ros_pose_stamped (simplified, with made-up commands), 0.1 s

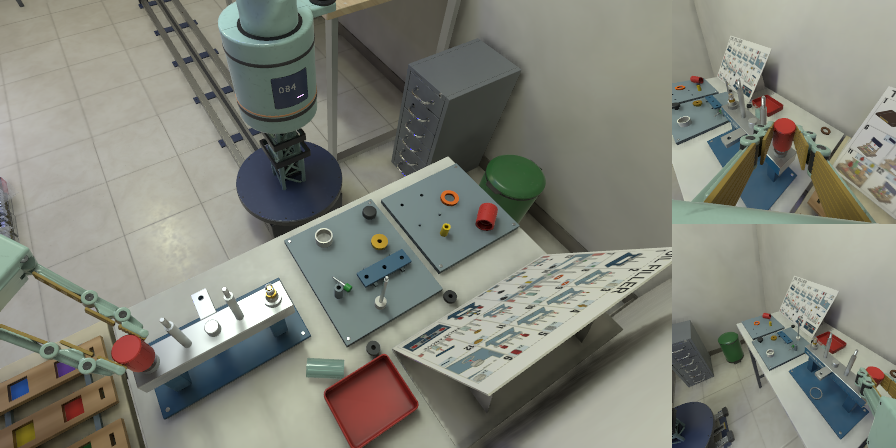R 829 -597 201, 66 56 -50, 64 -77 -1, 40. Base. Camera 1126 -412 764, -48 28 -83, 50 86 0
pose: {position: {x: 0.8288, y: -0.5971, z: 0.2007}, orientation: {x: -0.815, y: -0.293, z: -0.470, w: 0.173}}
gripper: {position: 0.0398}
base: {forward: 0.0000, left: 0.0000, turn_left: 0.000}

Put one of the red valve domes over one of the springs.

pose: {position: {x: 0.8288, y: -0.5971, z: 0.1957}, orientation: {x: -0.815, y: -0.293, z: -0.469, w: 0.173}}
gripper: {position: 0.0323}
